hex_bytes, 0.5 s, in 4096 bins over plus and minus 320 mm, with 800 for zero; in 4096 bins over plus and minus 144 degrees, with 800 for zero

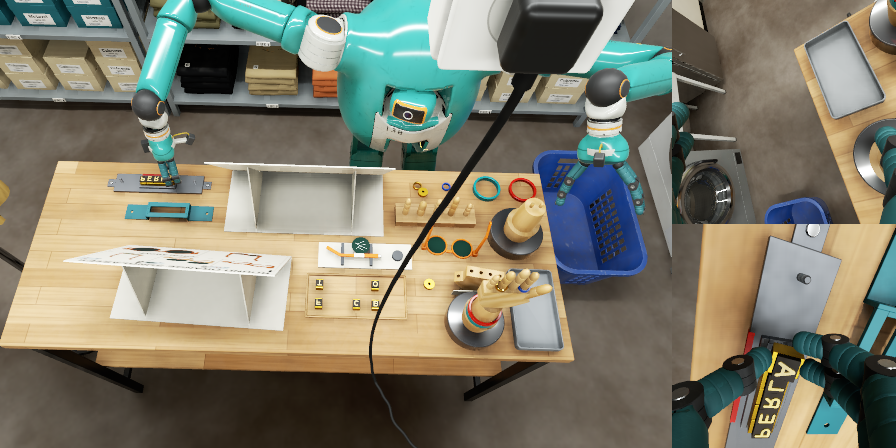R -422 1145 714, 0 98 -21, 29 -20 -94, 16, tips 0 -17 145, 12 14 145, -12 18 147. L 559 896 503, 16 76 -63, -82 46 35, 126, tips 0 75 145, 12 -74 147, -12 -74 147. Base. Camera 2066, 1 89 45, 100 -1 0

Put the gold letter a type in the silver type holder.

7EB7EB80A7F37F97F1FE6800800800800800800800800800800800800800800800000800800800800800800800800800800800800
